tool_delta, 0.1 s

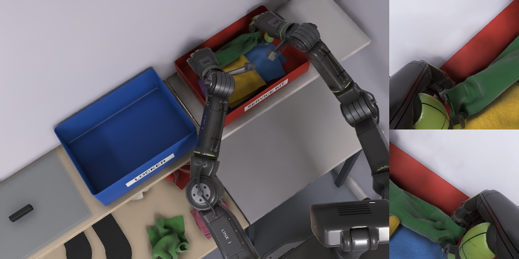R 55 1503 909, -26 95 18, -58 -30 75, 22, tips 15 28 124, 21 65 125, 4 65 126, -12 65 122, -27 68 109. L -106 1503 809, -10 97 24, 39 26 -88, 22, tips 15 -29 124, 21 -66 125, 4 -65 125, -13 -66 121, -28 -68 110. Base. Camera 1932, -9 92 37, 100 10 0

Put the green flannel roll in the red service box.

R500501497500500500501t500500500i500500500m500500500r500500500l500499500 L499500497500500500499t500500500i500500500m500500500r500501500l500500500 B500500500
